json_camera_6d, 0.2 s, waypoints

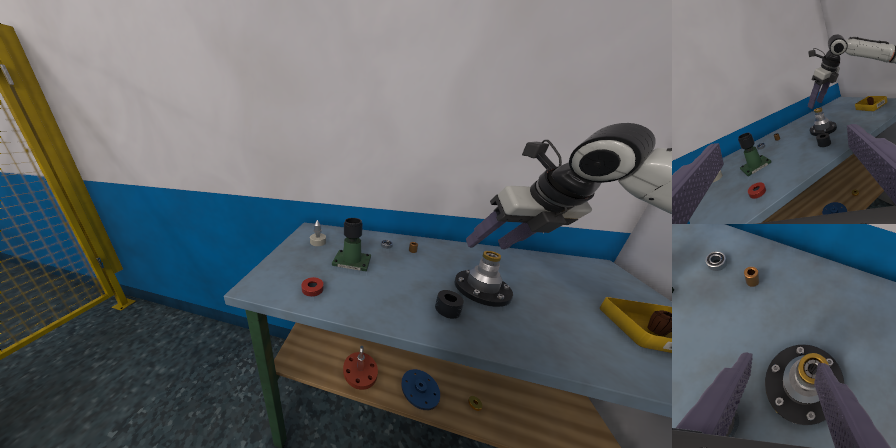R 351 41 516, -4 52 85, 100 6 1, 65. L -241 44 122, 76 -20 62, 64 43 -64, 128. Camera 398, 0 -92 -40
{"right": {"position": [0.351, 0.041, 0.516], "rotation": [0.043, -0.853, 0.520, 0.998, 0.055, 0.008], "gripper": 0.065}, "left": {"position": [-0.241, 0.044, 0.122], "rotation": [0.145, -0.880, -0.453, 0.639, 0.433, -0.636], "gripper": 0.128}}

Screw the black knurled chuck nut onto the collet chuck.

{"right": {"position": [0.318, 0.049, 0.500], "rotation": [0.089, -0.765, 0.638, 0.996, 0.085, -0.036], "gripper": 0.066}, "left": {"position": [-0.241, 0.044, 0.122], "rotation": [0.145, -0.880, -0.453, 0.640, 0.432, -0.635], "gripper": 0.128}}
